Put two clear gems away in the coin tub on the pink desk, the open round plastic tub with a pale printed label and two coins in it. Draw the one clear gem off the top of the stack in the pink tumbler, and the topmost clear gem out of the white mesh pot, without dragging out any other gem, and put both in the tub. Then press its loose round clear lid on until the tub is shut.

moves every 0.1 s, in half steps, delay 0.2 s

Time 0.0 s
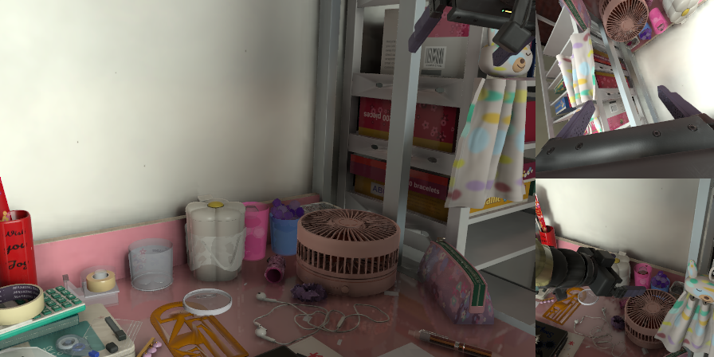C513 R564493426486555582401487492110e618411339

hold
R496504503499504504500
R489512506493510509500
R479522509490516515500
R473528512487520522500
R472530514487524524500
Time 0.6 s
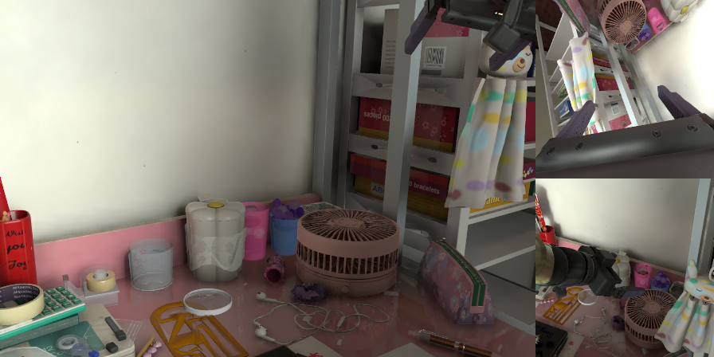C513 R561496427488557581402480499110e614411342

R472530514487524524475
R474530514487522522500
R478526513489520522500
R478526513489520522500
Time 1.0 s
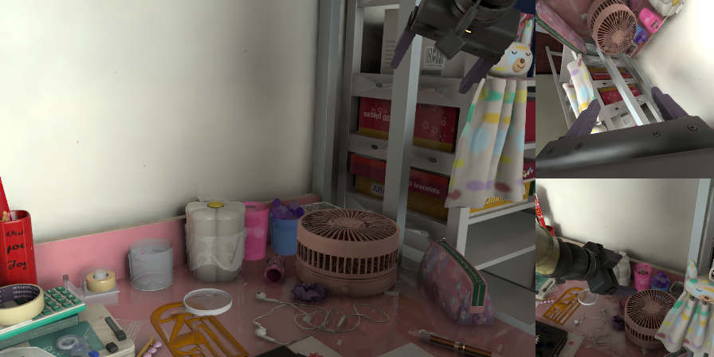C513 R555502430491563577408464518085e605412348

R474530516487522524500
R470534518485524524500
R470536520485526524500
R473536522485526526500
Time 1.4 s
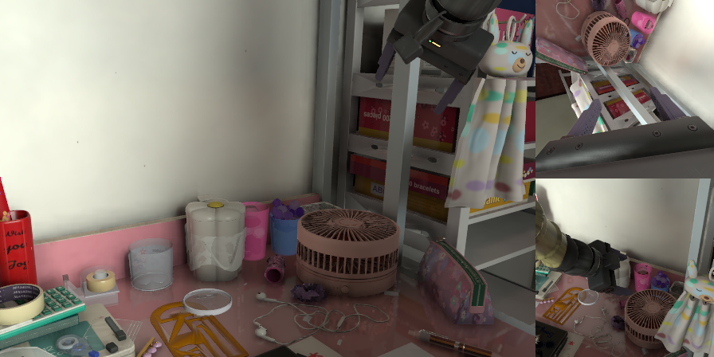C513 R550509434492569572421452537085e598415355

R473536522485524526500
R473536524485524526500
R471536524485524526500
R471538524485526526500
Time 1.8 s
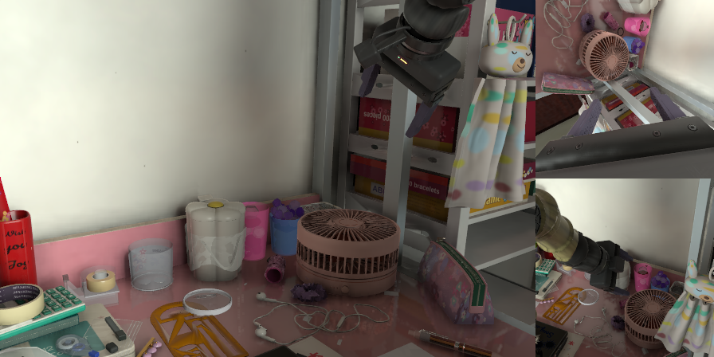C513 R544517439491574566440443556085e591419362

R471538526485526524500
R471538526485524524500
R472538528485524526500
R474540530487526526500
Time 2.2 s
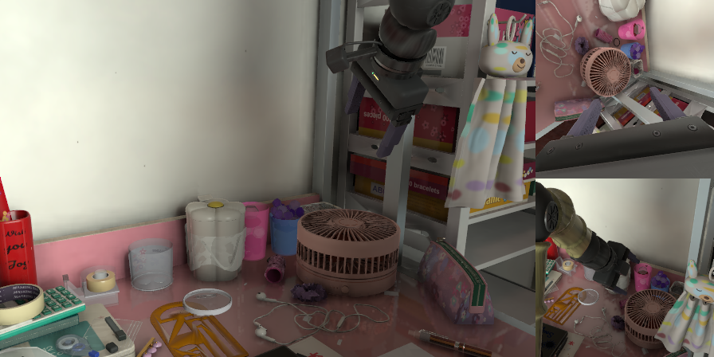C513 R538524444489579561460441570085e586423369

R474540530487526526500
R472540532485524526500
R472538532485524526500
R474540534485524526500
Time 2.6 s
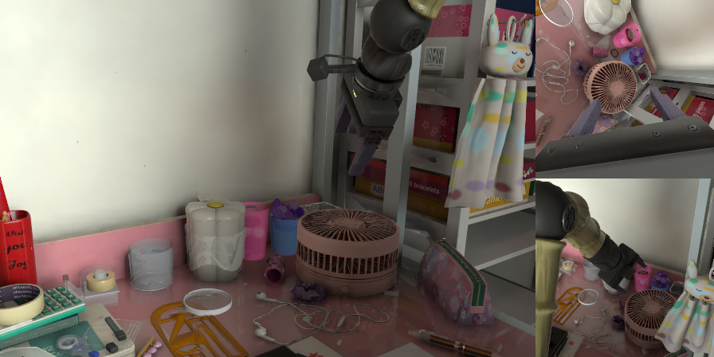C513 R532534452483582554490444582085e579430380

R472540534485524526500
R473542536485524526500
R475542538485526524500
R476538534487524522500
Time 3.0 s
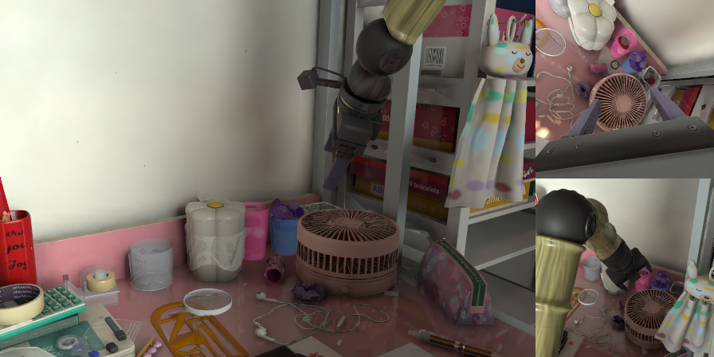C513 R526543459476584549516454587085e577438390

R480530529489518520500
R487520520492512515500
R495508509
R498502500
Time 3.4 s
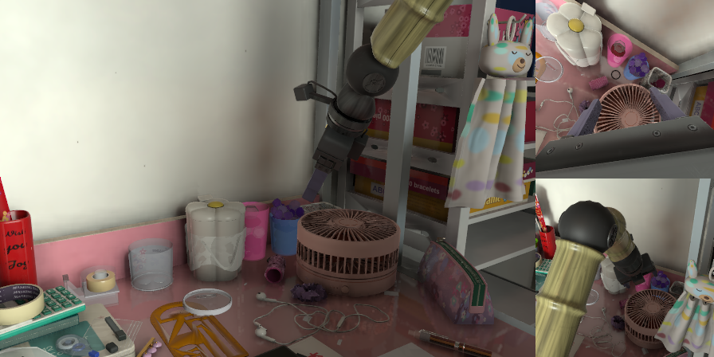C513 R522550466471584545534465587085e577446399

hold
hold
hold
hold
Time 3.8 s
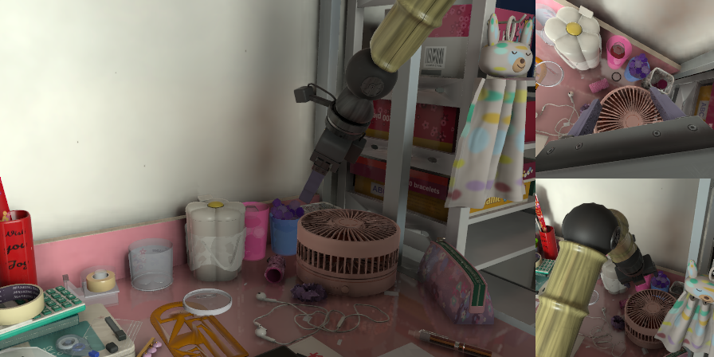C513 R521551466470584545535465587085e577446399

hold
R498500502500502500500
R489502508496510503500
R476508513491516507500
R465512521487524510500
R459514526487528510500
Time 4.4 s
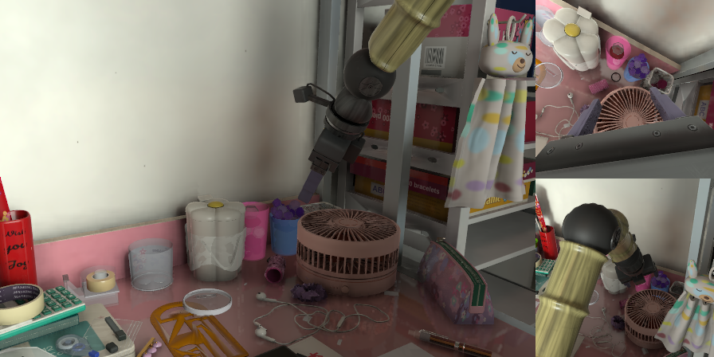C513 R520551467471584545539467586085e577449401

R457514526485530510500
R457514524485530512500
R459514526487530512500
R457514524487530510500
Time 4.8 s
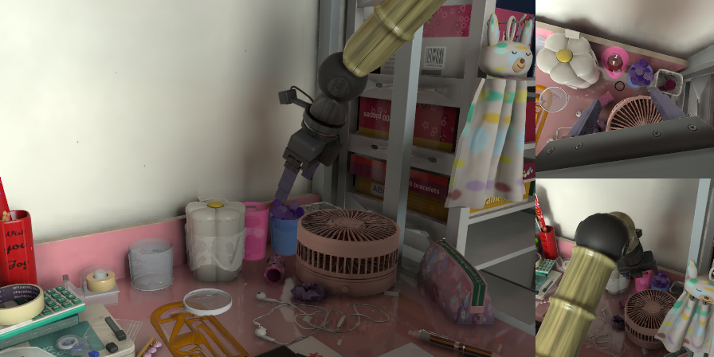C513 R511554473473587542558480579085e574458407

R459512522487530510500
R459512522487528510462
R459512522489526508500
R462510517491522507500
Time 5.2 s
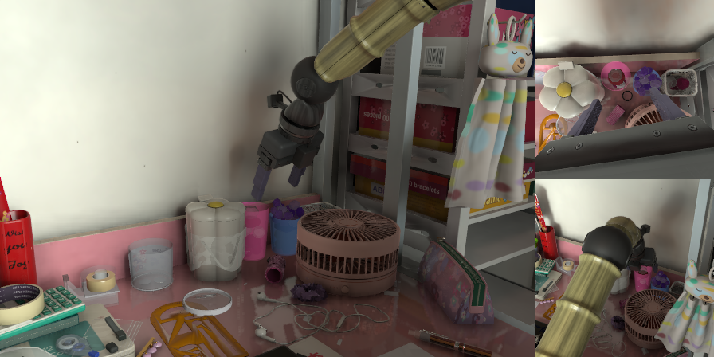C513 R503557479476589539576493564085e569470411

R475504509495514505500
R490500503498506502500
R501500504
R505500505
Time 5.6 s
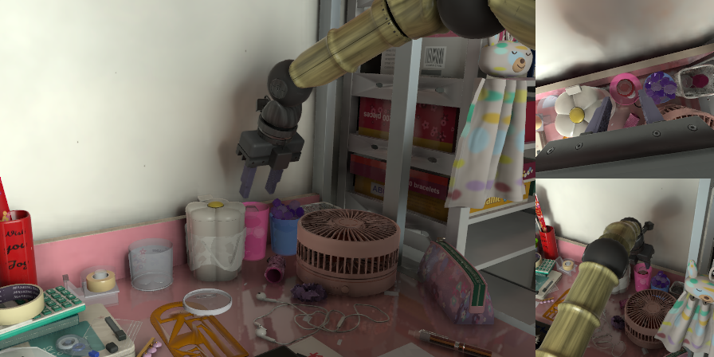C513 R496559481477590537584500554047e564478411

R505498503
hold
hold
R500500500
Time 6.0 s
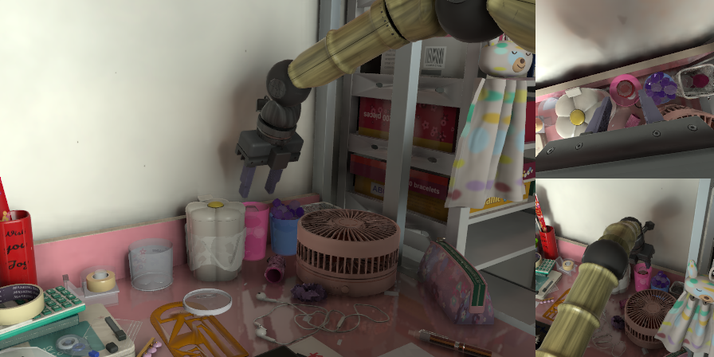C513 R496559482477590537585500553047e564478411

hold
hold
R495510507500500500486
R491520511
R490528514
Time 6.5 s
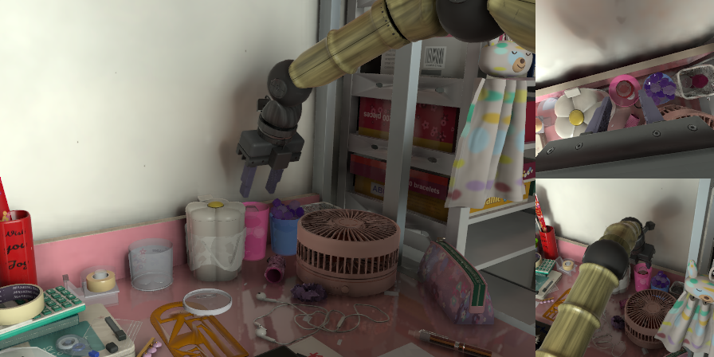C513 R496559483477590537585500553046e564480412

R490524515
R491520511
R495516505
R500516500500500500500
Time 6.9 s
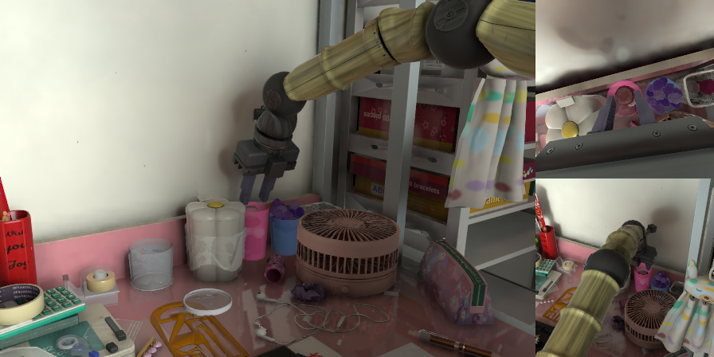C513 R494565486477590537585500553033e562488413

R502514498
R502514500
R500514500
R498514502
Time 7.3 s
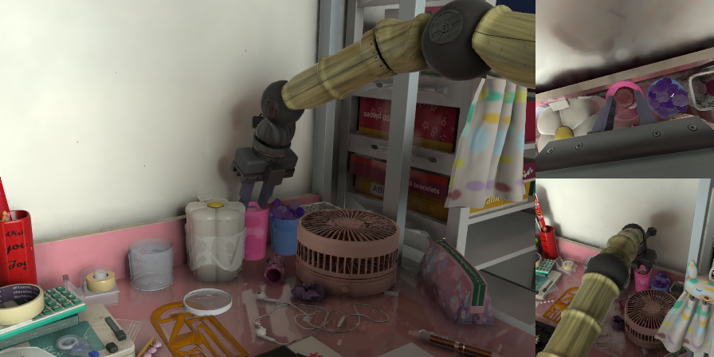C513 R494568486477590537585500553033e562491413

R499514504
hold
hold
hold
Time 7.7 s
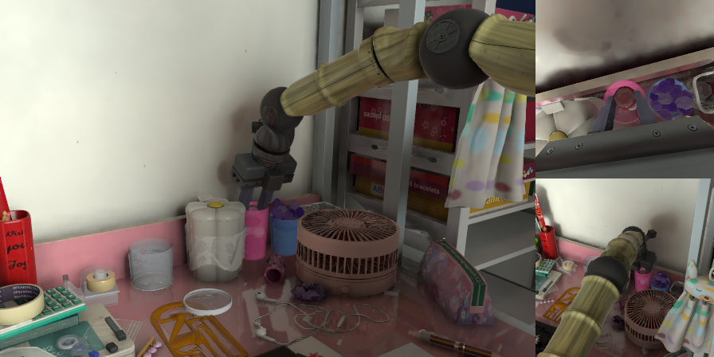C513 R494571486477590537585500553033e561493413

R500502500
R500500500500500500496
R500500500
R500500500500500500496
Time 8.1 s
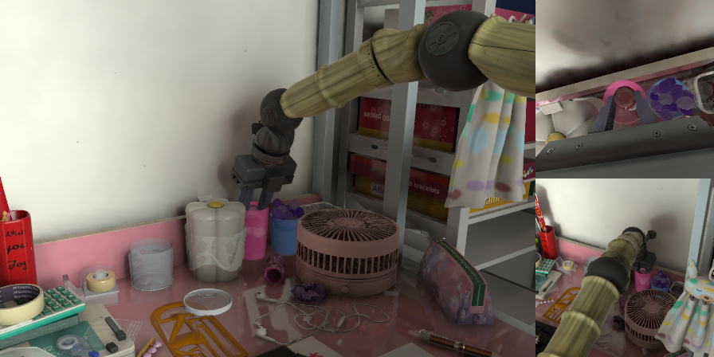C513 R494571486477590537585500553032e561494413

hold
R500500500500500500506
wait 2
R500494500
R502484498
R503466494
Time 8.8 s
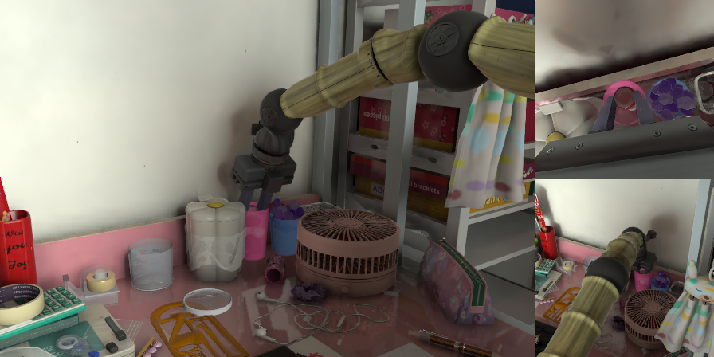C513 R494571486477590537584500553032e561493413

R507450491
R494432483502500502500
R476418471505502503500
R454422458507502505500
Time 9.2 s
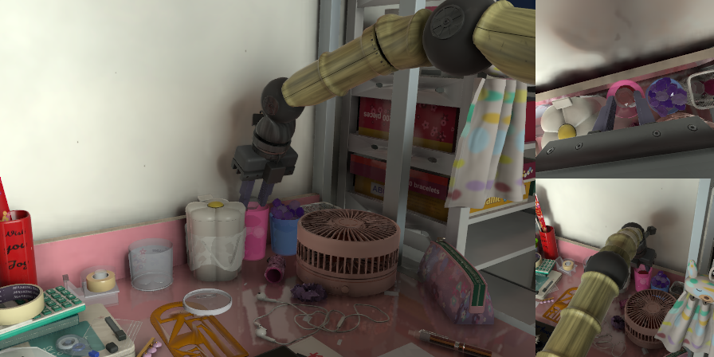C513 R495563485477590537585500553032e562484412

R436436446511502507500
R423464440513502508500
R416490435515502508500
R416508435515502508500
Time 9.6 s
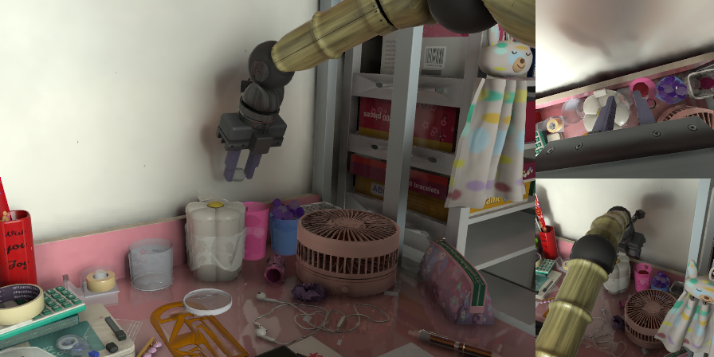C513 R485549477474587542585500552032e559475405

R419518436515502508500
R428528445513502508500
R439540454511502509500
R455550466509502507500
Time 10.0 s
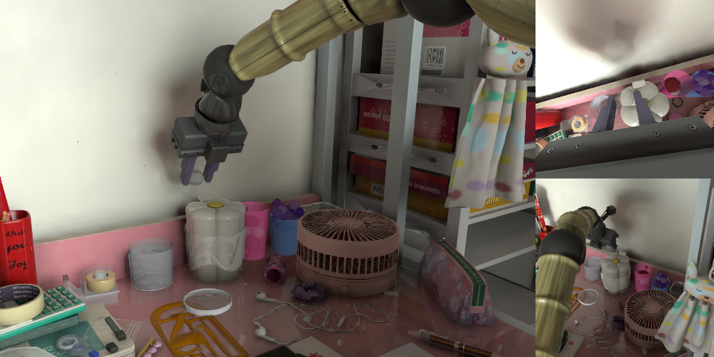C513 R465550462469579552586500551032e543478389

R464556475506500503500e471554480
R471554480505500503500e476554487
R476552485505500503500e480552487
R482536488
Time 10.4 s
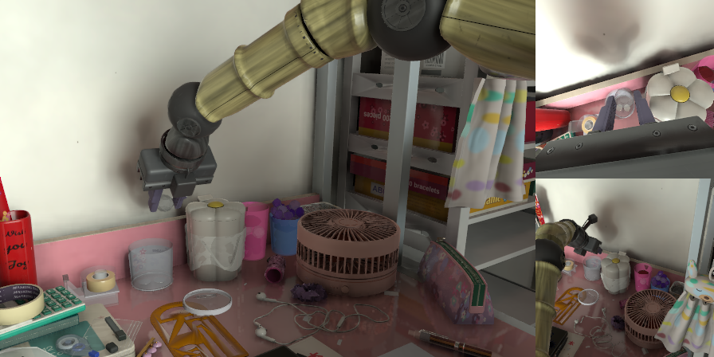C513 R456561455467575557587500550032e536489384

R493516495
R500502498
hold
R500500500
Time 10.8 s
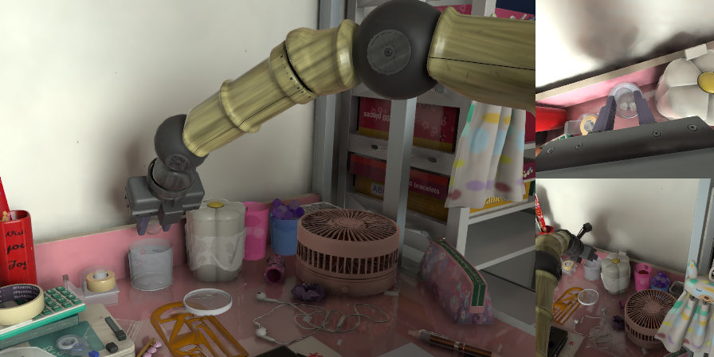C513 R452568453466574558587500550032e535494383

hold
hold
hold
R497514505
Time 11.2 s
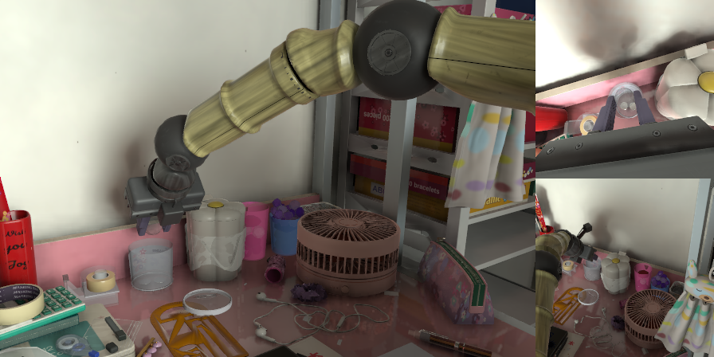C513 R452568453466574558587500550032e535494383

R493530509
R491540511
R489536512
R491534509
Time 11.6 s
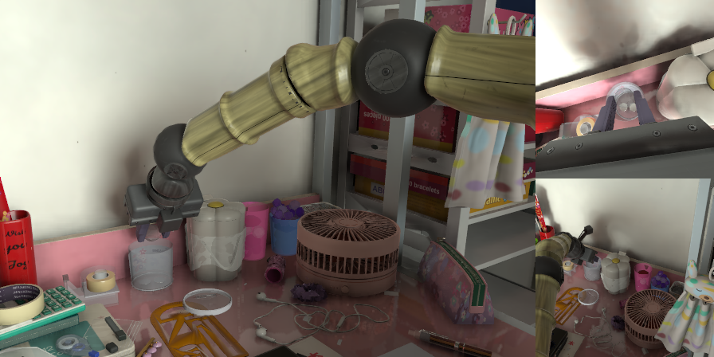C513 R451573455466574558587500550032e535502384

R491532509
R495520507
R498506502502500500514
hold
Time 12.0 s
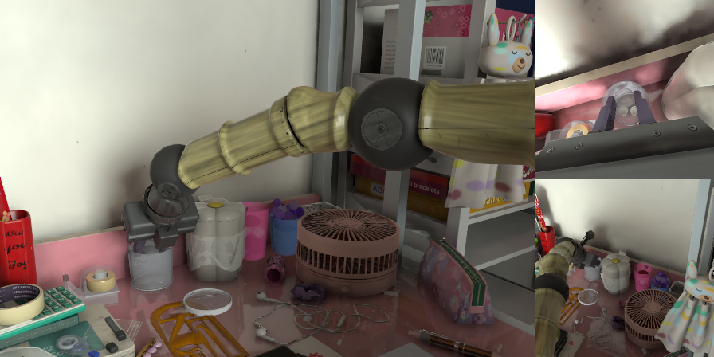C513 R450579457466574558587500550032e535515385

hold
hold
hold
hold
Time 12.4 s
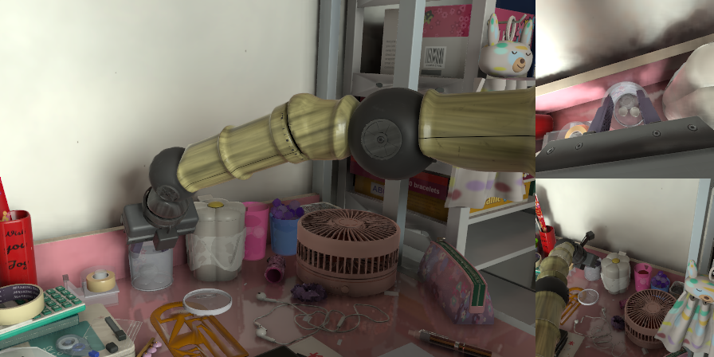C513 R450579457466573559587499550041e535516385

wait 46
R501500492
R502500484
R503500479
R504500481
R504500481
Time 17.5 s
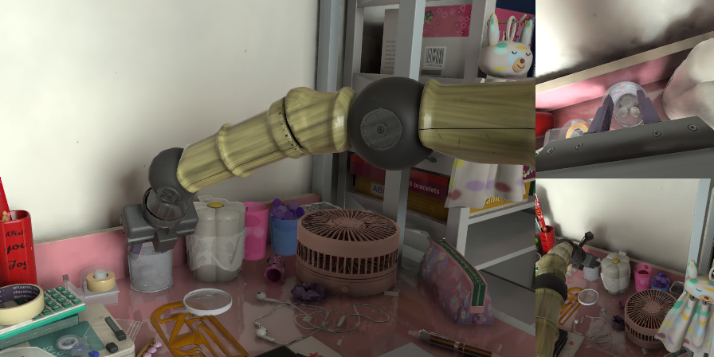C513 R450579454466573559587499550041e534510383

R502500482
R502500488
hold
hold
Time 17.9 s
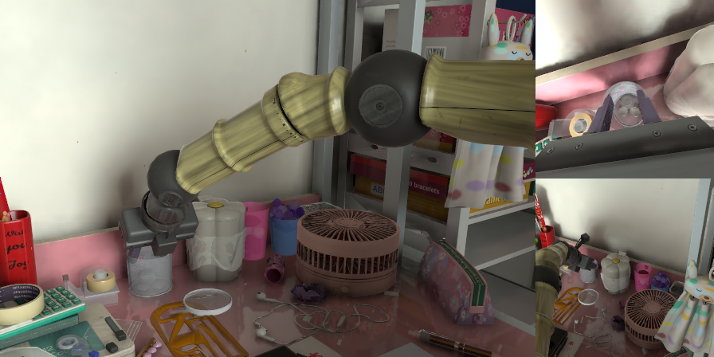C513 R450579451466573559587499550041e533505381

R500500500498500500496
hold
hold
hold
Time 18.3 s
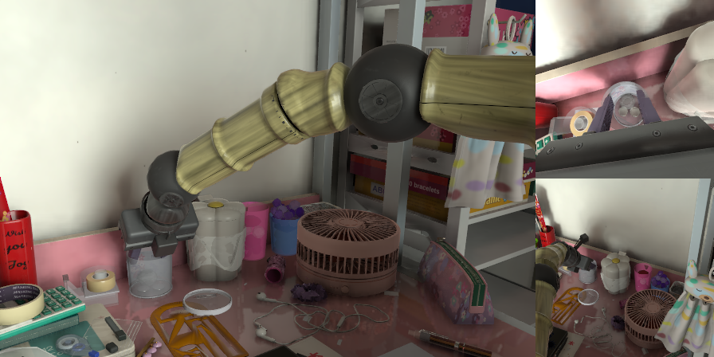C513 R450579450466574559587500550037e533505381

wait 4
R503478494
R511454488
R519428493500504500500
R531418506500510500500
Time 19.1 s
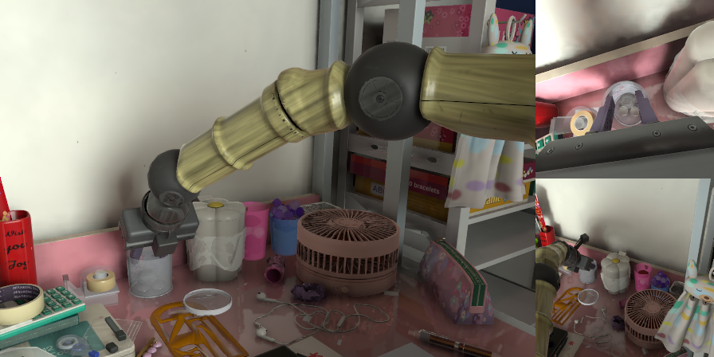C513 R451576450466574558587500550037e533498380

R541414523500516500500
R551418535498520498500
R565434550498526498500
R577456560498530498500
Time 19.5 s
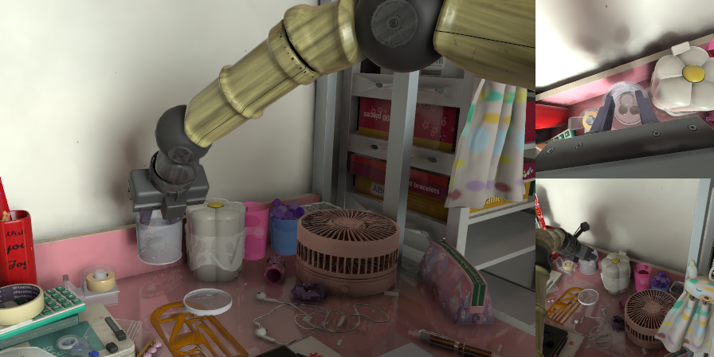C513 R458559452471574561590500543037e536481379

R585476563498534498500
R590484566498536498500
R590492564496536499500e527492537
R588490565496534501500
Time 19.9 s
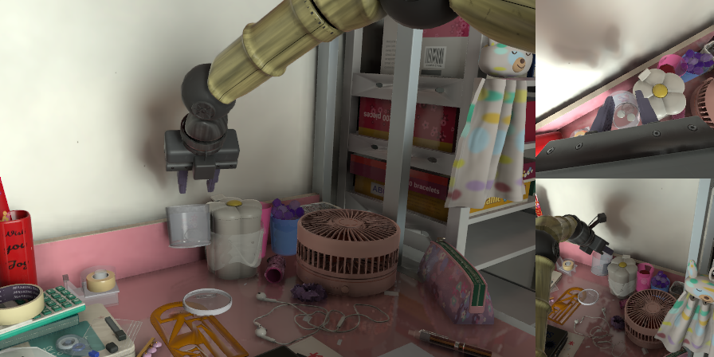C513 R475551464486575564598500521037e541475383

R590490564496534501500
R592490564498536498500
R588492565498536498500
R587494563496534501500
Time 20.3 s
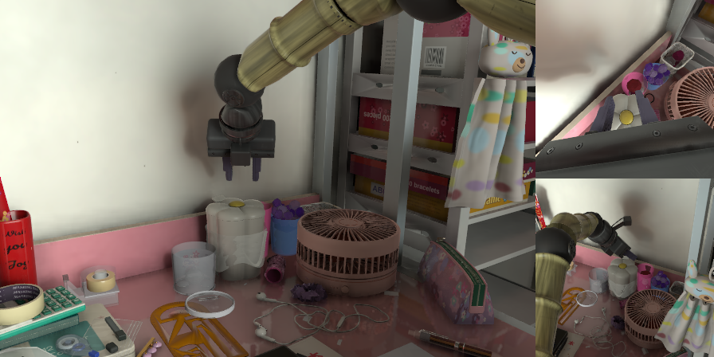C513 R492549477501577564600501498037e545474390

R585500561496532501500
R580510556498532500500
R567528547498528500500
R554542539498522500500
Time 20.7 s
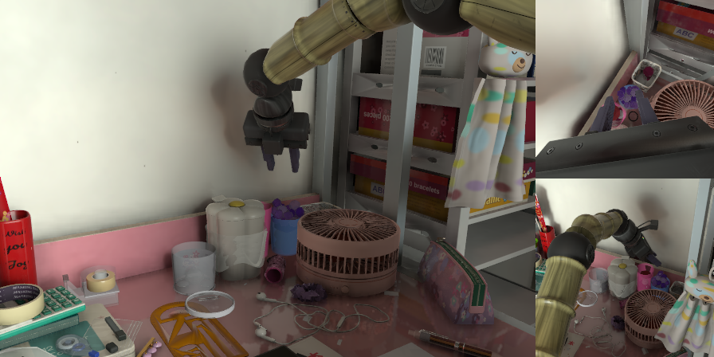C513 R512548490517579559596500473037e551478399

R541550531500516500500
R532554524500510500500
R525552519500508500500
R522546515500508500500
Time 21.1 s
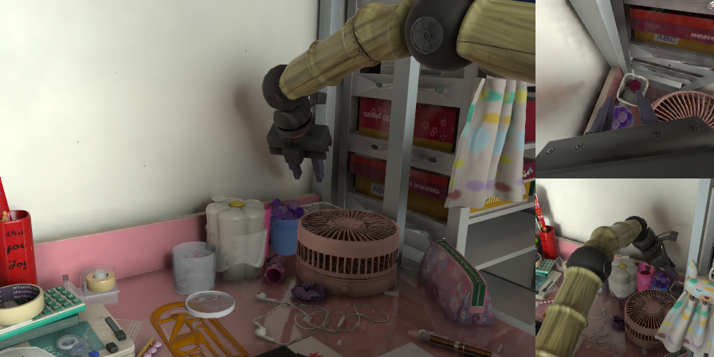C513 R525558499527580554590500456037e555491407

R514530510500506500500
R507512505
hold
hold
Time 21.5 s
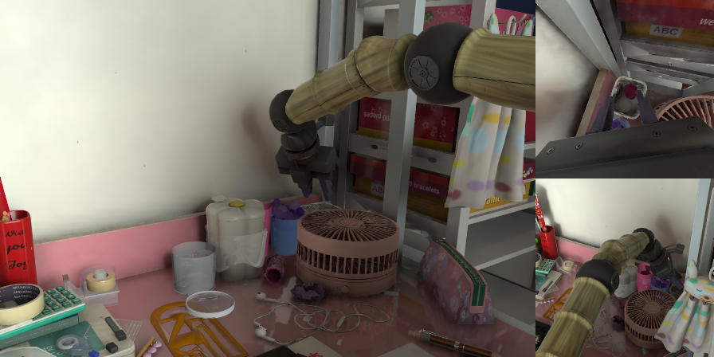C513 R529566502529580553587500451037e556499410

hold
hold
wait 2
R503506506506502497500
R506514511509504495500
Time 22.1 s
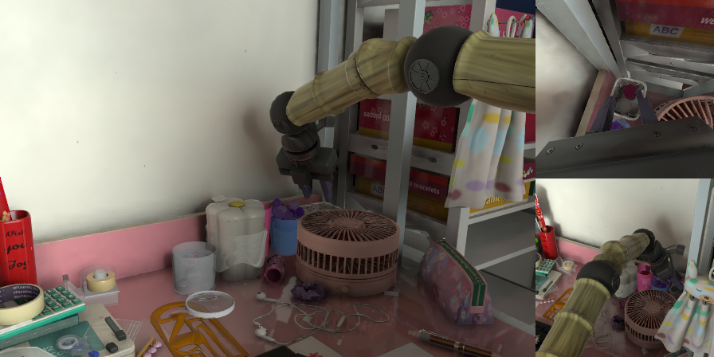C513 R529566502529580553587500452037e556498410

R506520511511504492500
R508522511511504494500
R505522507508504497500
R502522502
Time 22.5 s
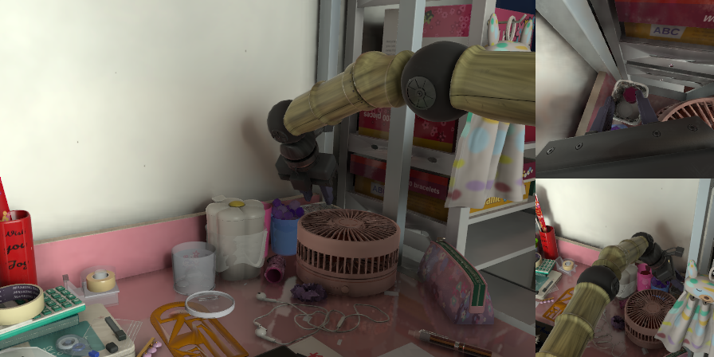C513 R530569504534575557586500449037e555506410

R502514500
R500504500500498500510
hold
R500500500
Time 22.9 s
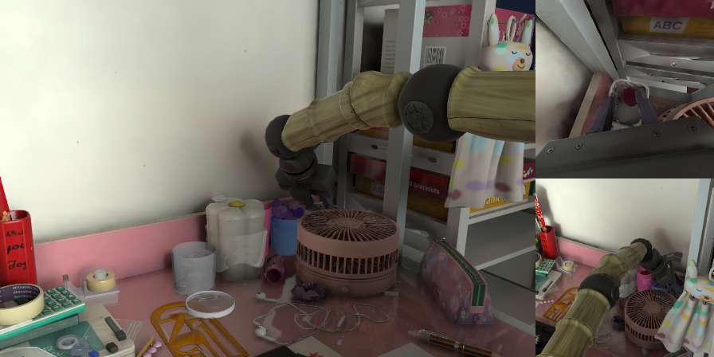C513 R530573505535573558586500448038e555510410

hold
hold
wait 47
R502480498
R503458495
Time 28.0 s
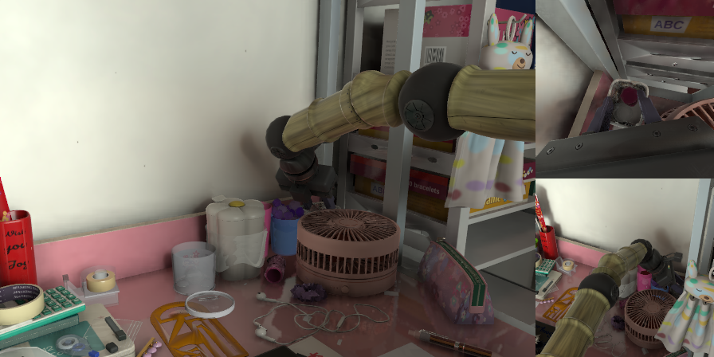C513 R530573505535573558586500449043e555509410

R503432495
R503422494
R503416494
R505418491
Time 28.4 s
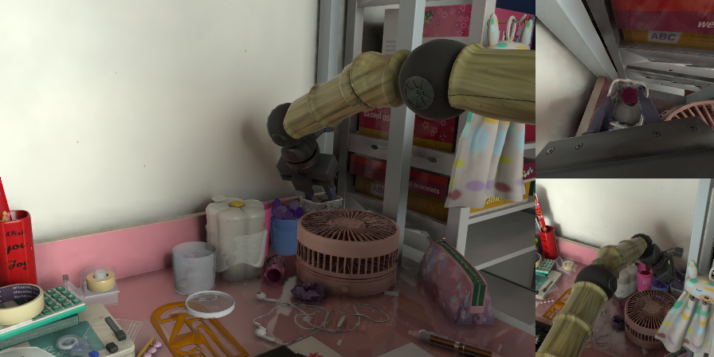C513 R531563504535573559586500449043e554496408

R507420481500496500500
R508430469500488500500
R508454455502480500500
R509480444502476498500
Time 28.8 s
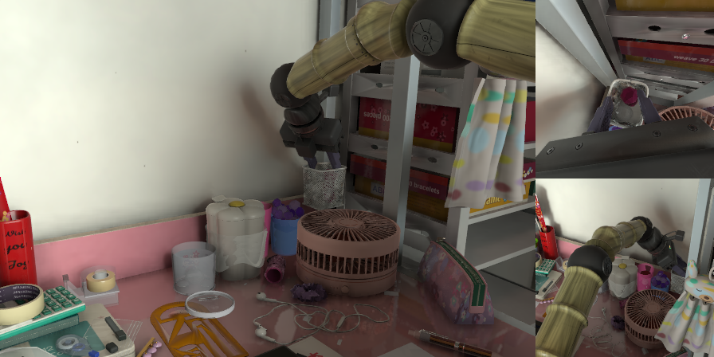C513 R532547501533573559587500451043e554478402

R507496436500472498500
R508498428498468500500e508420442
R510498424498466500500e508426440
R512500424500466500500e501440435
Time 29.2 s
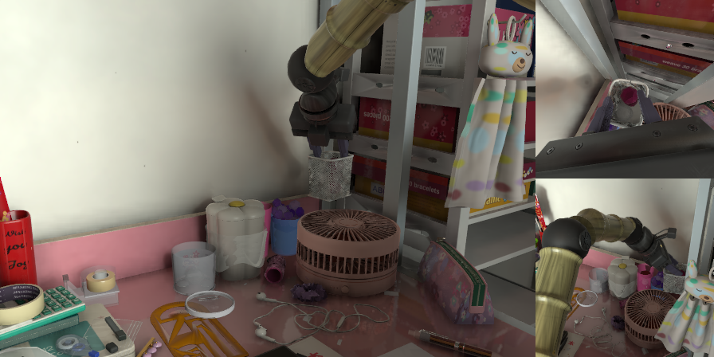C513 R533543489521573565595500469043e554459390

R509506430500470500500e491460437
R506512443498476500500
R505516463498484500500
R504522481500492498500
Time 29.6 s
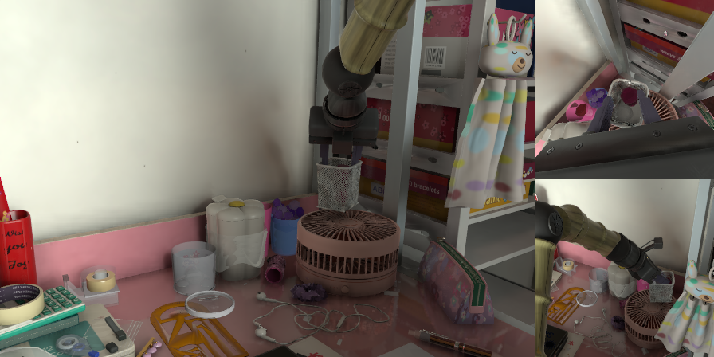C513 R534543475506573568600500491043e554450379

R501520494
R500516500
R502508502
hold
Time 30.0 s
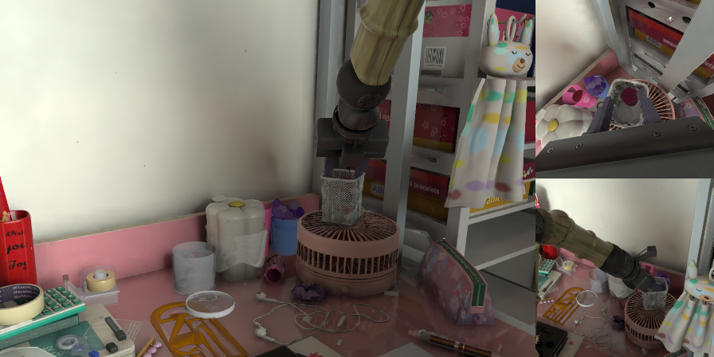C513 R535548470501573568600500499043e549452374

hold
R500502500500500500490
hold
hold
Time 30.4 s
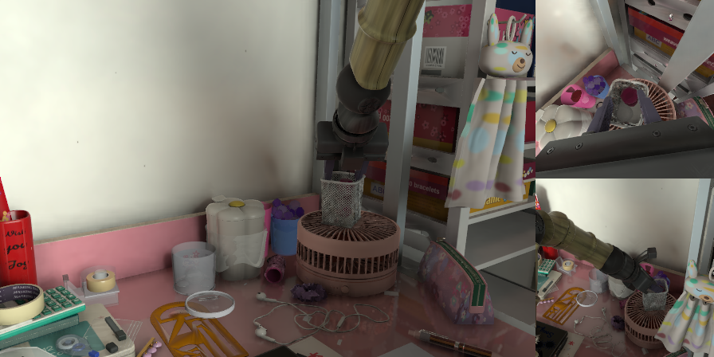C513 R535548470501573568600500498041e548453373

hold
R502488500
R500472498
R500468498494504501500
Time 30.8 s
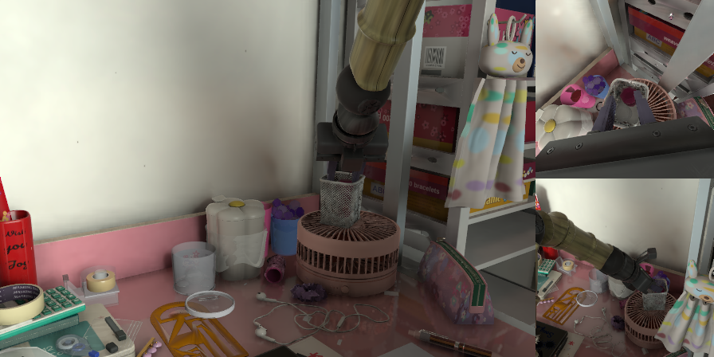C513 R535548470501573568600500498033e549452374

R502480498484510500500
R504490499476516501500
R502494498470518502500
R499496494468518504500
